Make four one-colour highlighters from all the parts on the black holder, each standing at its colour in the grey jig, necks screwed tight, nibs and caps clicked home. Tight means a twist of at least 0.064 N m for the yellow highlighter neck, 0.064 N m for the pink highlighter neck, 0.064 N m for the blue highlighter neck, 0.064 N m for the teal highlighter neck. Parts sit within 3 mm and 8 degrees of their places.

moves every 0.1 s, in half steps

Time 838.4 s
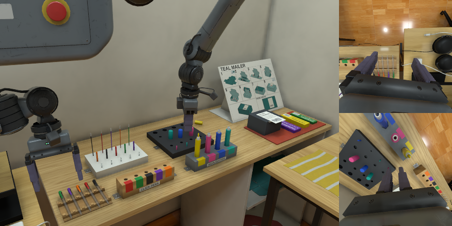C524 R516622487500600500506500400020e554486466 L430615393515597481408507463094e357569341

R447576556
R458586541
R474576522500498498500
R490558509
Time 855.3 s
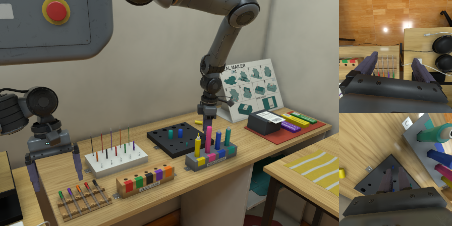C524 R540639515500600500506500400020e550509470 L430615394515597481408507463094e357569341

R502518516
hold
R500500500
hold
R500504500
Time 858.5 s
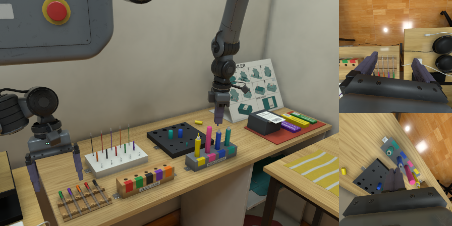C524 R548616493500600500506500400004e552477467 L430615393515597481408507463094e357569341

R509502469
R504510491
hold
hold
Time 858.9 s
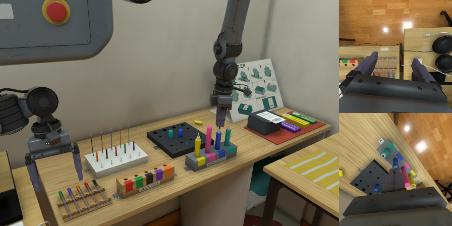C524 R549618490500600500506500400004e552476467 L430615393515597481408507463094e357569341

hold
R498502500
hold
R500504500
R500506500
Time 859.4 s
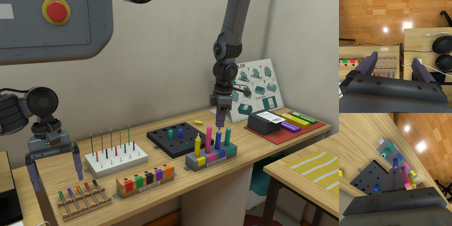C524 R549618490500600500506500400004e552477467 L430615393515597481408507463094e357569341

R500510498
R500512500
R500512500
R500510500
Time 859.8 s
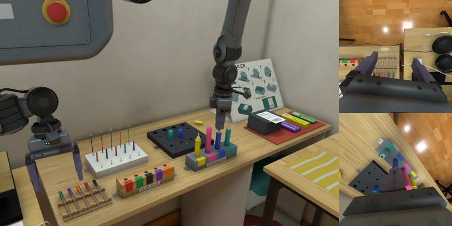C524 R549621490500600500506500400004e552479467 L430615393515597481408507463094e357569341

R500510500
hold
R500502500
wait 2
R500504500
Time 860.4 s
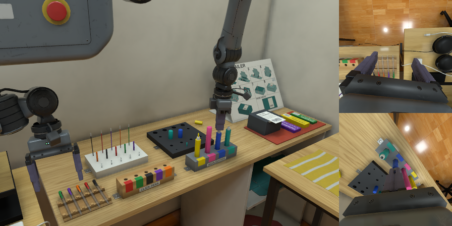C524 R549622490500600500506500400004e552480467 L430615393515597481408507463094e357569341

R500508500
R500510500
R500510500
hold
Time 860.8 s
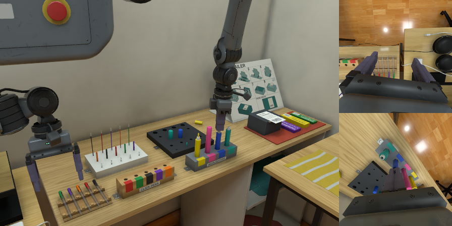C524 R549622490500600500506500400004e552481467 L430615394515597481408507463094e357569341

hold
R498504499
R498498499502500500513
hold
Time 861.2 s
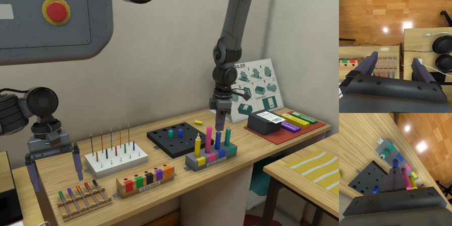C524 R548622490500600500506500400004e552480467 L430615393515597481408507463094e357569341

R500498500
hold
hold
hold
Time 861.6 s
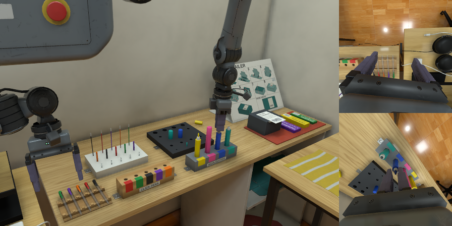C524 R548622490500600500506500400017e552480467 L430615393515597481408507463094e357569341

hold
hold
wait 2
R500466500498500500516
R495440505e495446487
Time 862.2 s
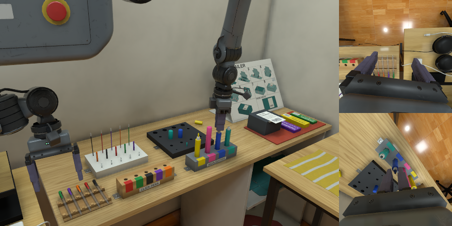C524 R548619490500600500506500400017e552477467 L430615393515597481408507463094e357569341

R474468529
R444516548
R426542559
R423546564
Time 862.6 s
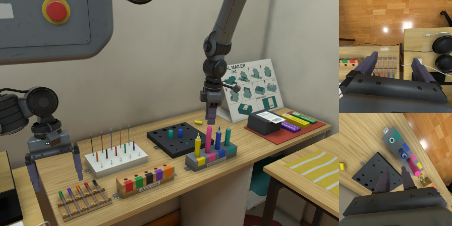C524 R538619499500600500506500400033e553482467 L430615393515597481408507463094e357569341

R425548567
R425548567
R423548566
R426546563
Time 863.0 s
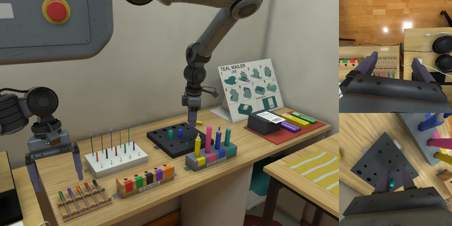C524 R521629514500600499506499400033e550506471 L430615393515597481408507463094e357569341

R444540548
R462532532
R483518516
hold
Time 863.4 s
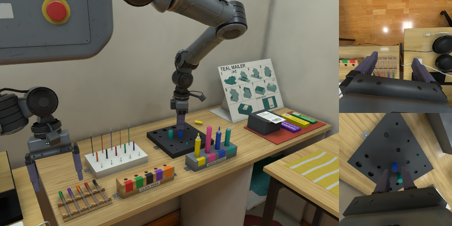C524 R512636521500600499506499400033e545520474 L430615393515597481408507463094e357569341

hold
hold
R500518500
R502536500502500501500
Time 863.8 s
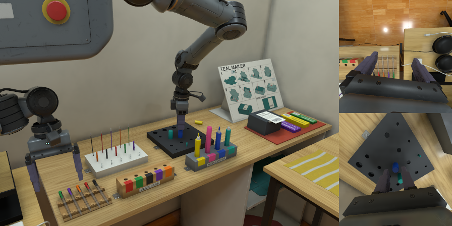C524 R512638522500600500506500400033e544521474 L430615394515597481408507463094e357569341

R501542498
R502538500
R500526500
R500512500
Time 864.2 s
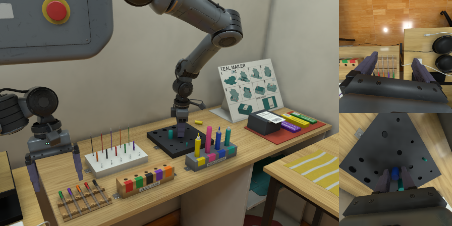C524 R512646521499600500506500400033e542526474 L430615393515597481408507463094e357569341

R500504500
hold
hold
R500500500500500500467
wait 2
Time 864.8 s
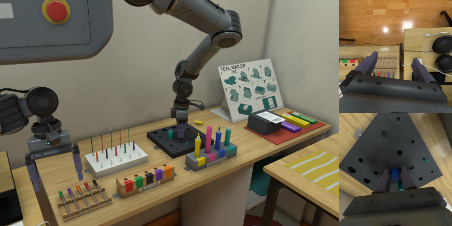C524 R512646521499600501506501400033e542526474 L430615393515597481408507463094e357569341

hold
hold
hold
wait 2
R500496500
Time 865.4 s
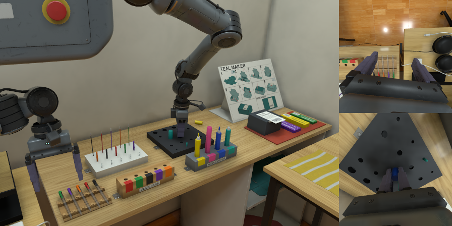C524 R512646521499600500506501400019e542526474 L430615393515597481408507463094e357569341

R503488497
R523472482
R545456463
R562444448
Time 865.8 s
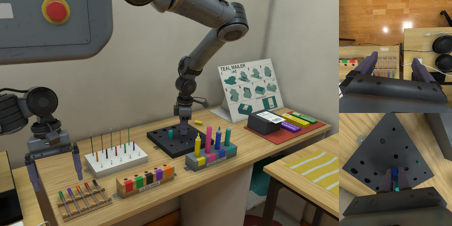C524 R517640517500600501506501400019e546518472 L430615393515597481408507463094e357569341

R568440441498498500500
R570440438
R570440440
R572440438
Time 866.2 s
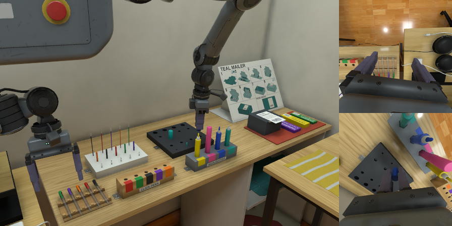C524 R533627504500600500507500400019e553494469 L430615393515597481408507463094e357569341

R570440438
R566448441e493414487
R558462449
R534492471
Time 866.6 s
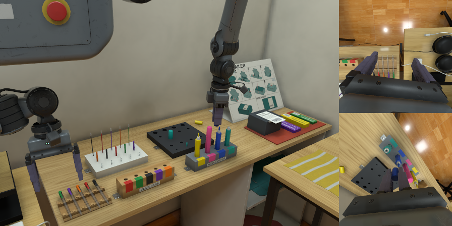C524 R546616493500600500507500400019e551474467 L430615393515597481408507463094e357569341

R512520491
R500522498
hold
hold
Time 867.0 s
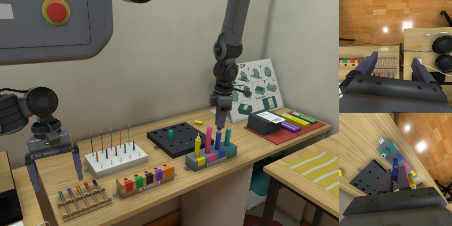C524 R549618490499600500507500400019e552477467 L430615393515597481408507463094e357569341

hold
R498502500
hold
R500504498
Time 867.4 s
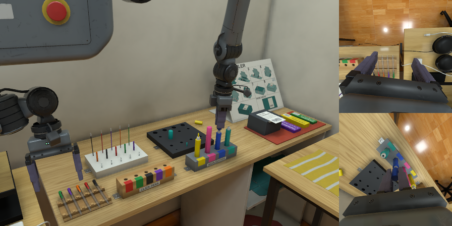C524 R549619490499600500507500400019e552477467 L430615393515597481408507463094e357569341

R500508498
R500510498
R500510500
R502510501
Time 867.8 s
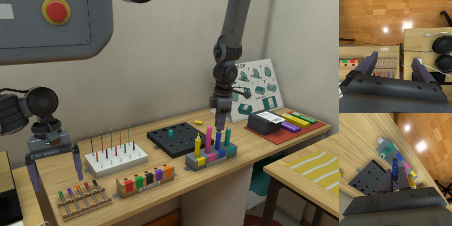C524 R548621490499600500507500400019e552479467 L430615393515597481408507463094e357569341

R502512501
R500512500
R498508499
hold
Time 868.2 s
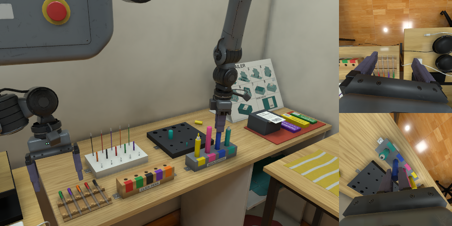C524 R549623490500600500507500400019e552481468 L430615393515597481408507463094e357569341

R500500500
hold
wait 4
R500506500
R500512500
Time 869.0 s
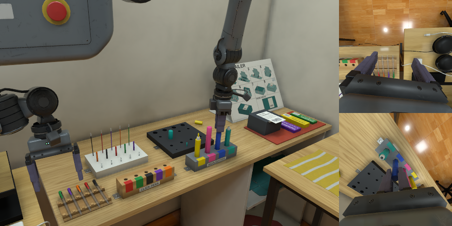C524 R549623490500600500507500400019e552481468 L430615393515597481408507463094e357569341

R500516498
R497518497
R497520497
hold
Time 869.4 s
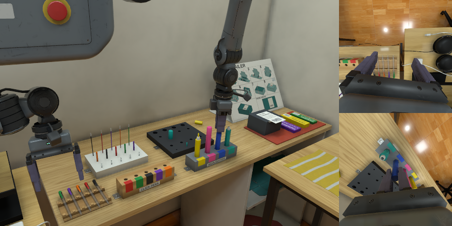C524 R549623490500600500507500400019e552481468 L430615394515597481408507463094e357569341

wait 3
R495518497
hold
hold
R495520495
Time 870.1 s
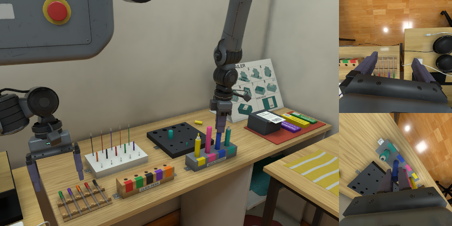C524 R549623491500600500507500400019e552482468 L430615394515597481408507463094e357569341

hold
R495520495
hold
hold
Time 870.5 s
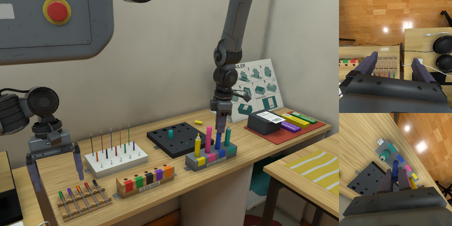C524 R549624490500600500507500400018e552482468 L430615394515597481408507463094e357569341

R495510497
R495502497500500500513
R495502497
hold
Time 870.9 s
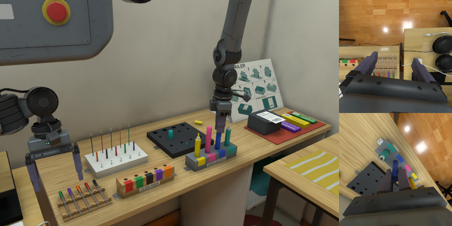C524 R549624490501600500507500400018e552482468 L430615394515597481408507463094e357569341

hold
hold
hold
R500500500
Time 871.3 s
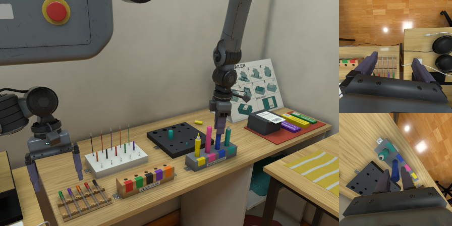C524 R548624490500600500507500400031e552482468 L430615393515597481408507463094e357569341

hold
hold
hold
R500466500500500500488
R495438503
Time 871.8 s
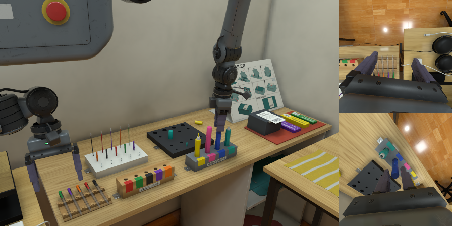C524 R548619490500600500507500400031e552479468 L430615393515597481408507463094e357569341

R471450515
R439480527
R416508534500502500500
R412528535
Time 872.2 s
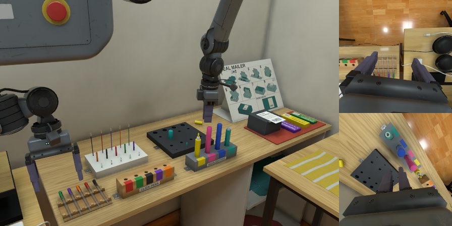C524 R537615495500600500507500400019e551477468 L430615393515597481408507463094e357569341

R418548534
R427564532
R446580523
R466588514
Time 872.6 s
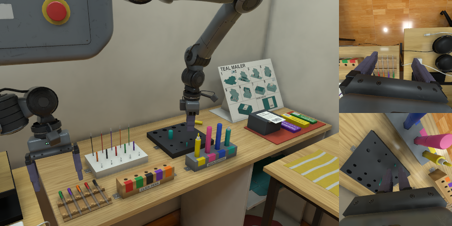C524 R520631502500600500506500400019e552499470 L430615394515597481408507463094e357569341

R483576506
R494554501
R500526500
R502508500
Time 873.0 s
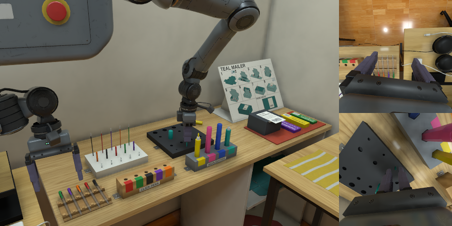C524 R519641502500600500506500400019e550512469 L430615393515597481408507463094e357569341

hold
hold
R500518498
R500536498
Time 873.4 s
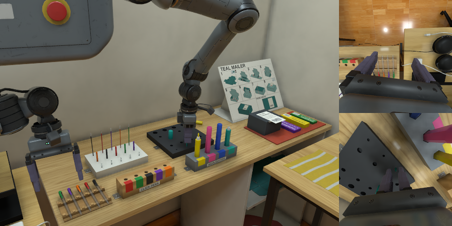C524 R519644502500600500506500400019e550513469 L430615394515597481408507463094e357569341

R498532499
R500514502
hold
R500500500
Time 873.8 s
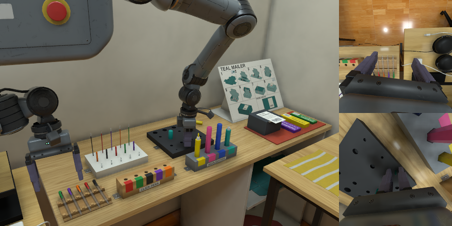C524 R519647502500600500506500400019e549517469 L430615394515597481408507463094e357569341

R498500500502500500480
R500500500
hold
hold
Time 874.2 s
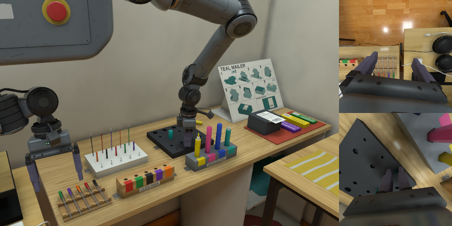C524 R519647502500600501506501400019e549517469 L430615393515597481408507463094e357569341

hold
hold
hold
hold
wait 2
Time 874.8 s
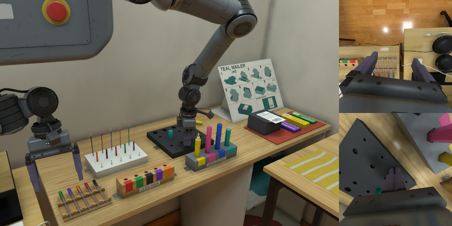C524 R519647502500600501506501400004e549517469 L430615393515597481408507463094e357569341

R500488500
R504474499
R522450499
R544430496
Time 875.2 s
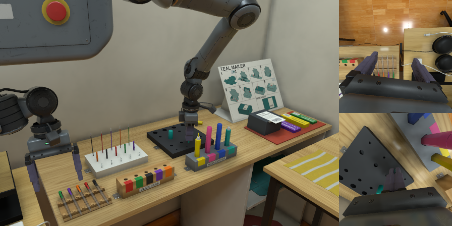C524 R522639502500600501506501400004e551510469 L430615393515597481408507463094e357569341

R568426492
R580432489499500502500
R582434489
R584434488
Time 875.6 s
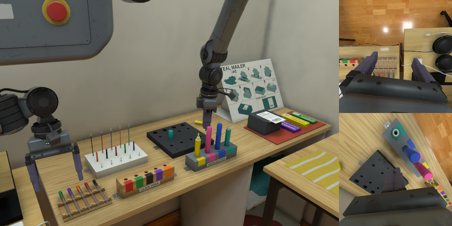C524 R539623500500600500506500400004e552488469 L430615393515597481408507463094e357569341

R586436490
R586446490
R576478490
R560510492
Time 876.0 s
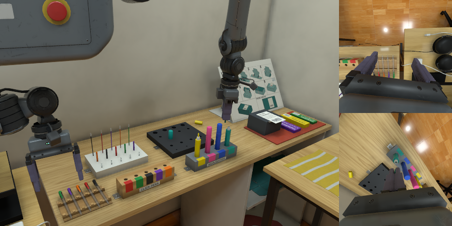C524 R557615498499600500506500400004e551475469 L430615394515597481408507463094e357569341

R532520495
R510516498500500498500
hold
hold
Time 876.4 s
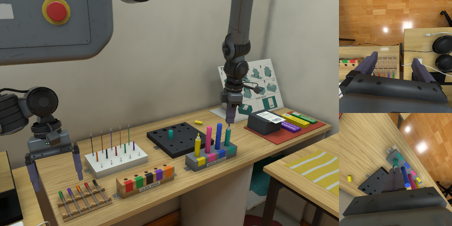C524 R560618497500600500506500400004e551478469 L430615393515597481408507463094e357569341

R500500500
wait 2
R498502500
R498504500
R500506500
R500510500
